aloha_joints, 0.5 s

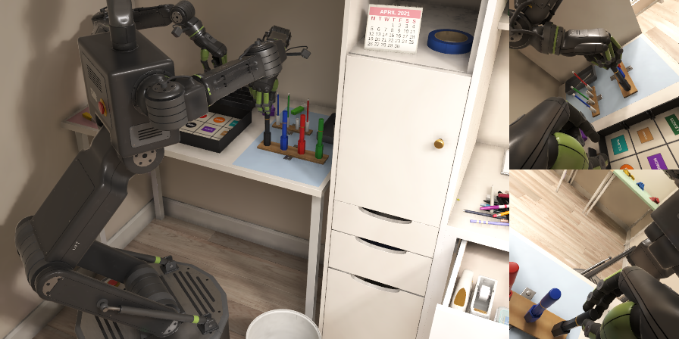R joints 95 -11 -108 45 -59 115 23, 457 17 140, 0 0 -100, -85 -53 0, 6, tips 15 37 123, 24 58 125, 6 57 124, -10 42 57, -22 41 51. L joints 56 75 -45 132 86 -67 10, 376 222 193, 0 -1 -100, -71 70 -1, 7, tips 15 -31 125, 15 -63 125, 6 -43 75, -10 -40 66, -22 -39 60. Torso joints 351. Base. Camera -402 -1419 1006, 41 73 -55, 87 -49 0
[0.973, 1.311, -0.787, 2.303, 1.499, -1.174, 0.168, 0.08, 0.015, -0.031, 0.125, 0.015, -0.063, 0.125, 0.006, -0.043, 0.075, -0.010, -0.040, 0.066, -0.022, -0.039, 0.060, 1.658, -0.193, -1.883, 0.778, -1.031, 2.001, 0.410, 0.06, 0.015, 0.037, 0.123, 0.024, 0.058, 0.125, 0.006, 0.057, 0.124, -0.010, 0.042, 0.057, -0.022, 0.041, 0.051, 0.351, 0.000, 0.000, 0.000]

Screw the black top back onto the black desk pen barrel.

[0.971, 1.314, -0.786, 2.303, 1.501, -1.171, 0.166, 0.08, 0.014, -0.031, 0.125, 0.015, -0.064, 0.125, 0.006, -0.043, 0.075, -0.010, -0.040, 0.067, -0.021, -0.039, 0.059, 1.603, 0.182, -1.715, 1.111, -0.833, 1.485, 1.501, 0.00, 0.017, 0.052, 0.117, 0.022, 0.050, 0.122, 0.006, 0.051, 0.122, -0.010, 0.042, 0.057, -0.022, 0.042, 0.050, 0.351, 0.000, 0.000, 0.000]
